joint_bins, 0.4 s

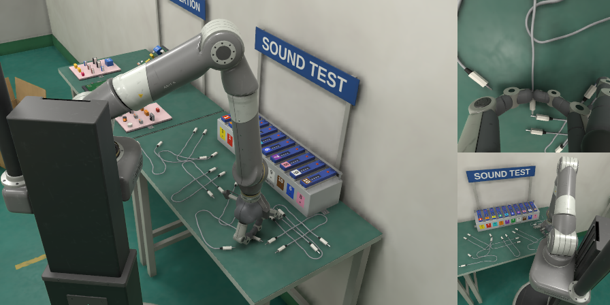R joints 78 54 0 119 46 6 -93, 166 -429 806, 7 -5 -100, 83 -55 9, 0, tips 0 -14 157, 30 119 162, 0 8 160, -30 119 162. Torso joints 888. Base. Camera -973 -443 1912, 82 7 -57, 9 -100 1

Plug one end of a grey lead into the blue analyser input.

121 117 121 133 124 137 130 0 128 128 128 128 120 133 128 127 128 128 120 133 128 128 128 128
